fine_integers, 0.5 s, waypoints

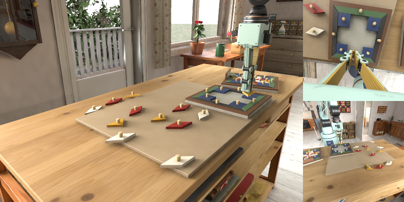R 469 195 923, 0 2 -100, -1 -100 -2, 11. Camera 152 1122 1198, 63 -70 -35, -75 -67 -2
46911,19493,92301,-31240,98,24,1059

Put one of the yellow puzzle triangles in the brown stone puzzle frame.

47032,19051,91301,-31397,67,-17,0
